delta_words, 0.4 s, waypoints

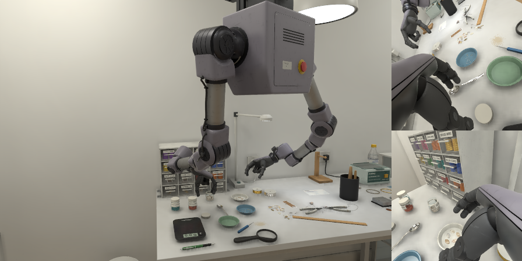R 311 434 1335, -53 71 -47, -66 0 75, 70, tips 15 4 125, 24 89 125, 5 89 125, -11 40 66, -27 38 60. L 36 457 1148, 0 100 0, -91 0 -40, 64, tips 15 -7 124, 24 -86 125, 5 -86 125, -11 -40 66, -27 -38 59. Base. Camera 1332, 0 13 99, 100 3 0

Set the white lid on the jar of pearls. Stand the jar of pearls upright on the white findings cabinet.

R down 40 tipaway 0t500500499i500500500m500501500r500500500l500500500 L down 40 open 1t500500500i500500500m500500500r500500500l500500500
